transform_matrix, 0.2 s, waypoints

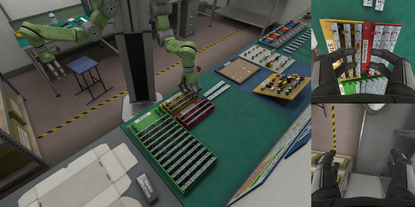R 277 -475 153, 0 0 -100, 67 74 0, 126, tips 18 -74 147, 18 74 147, -18 74 147, -18 -74 147. L 480 323 80, 17 12 -98, 79 58 21, 28, tips 18 22 131, 18 -22 131, -18 -22 131, -18 22 131. Base. Camera 1126 112 736, -67 1 -74, 6 100 -4
right matrix: -0.741 0.672 -0.001 0.277 0.672 0.741 0.000 -0.475 0.000 -0.001 -1.000 0.153; gripper: 0.126; thumb: 0.018 -0.074 0.147; index: 0.018 0.074 0.147; middle: -0.018 0.074 0.147; ring: -0.018 -0.074 0.147
left matrix: -0.594 0.785 0.173 0.480 0.804 0.583 0.116 0.323 -0.010 0.208 -0.978 0.080; gripper: 0.028; thumb: 0.018 0.022 0.131; index: 0.018 -0.022 0.131; middle: -0.018 -0.022 0.131; ring: -0.018 0.022 0.131
base: 0.000 0.000 0.000

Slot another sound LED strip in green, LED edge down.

right matrix: -0.741 0.672 0.000 0.277 0.672 0.741 -0.001 -0.475 -0.001 0.000 -1.000 0.153
left matrix: -0.595 0.799 0.080 0.452 0.803 0.593 0.058 0.371 -0.001 0.099 -0.995 0.076; middle: -0.018 -0.022 0.130
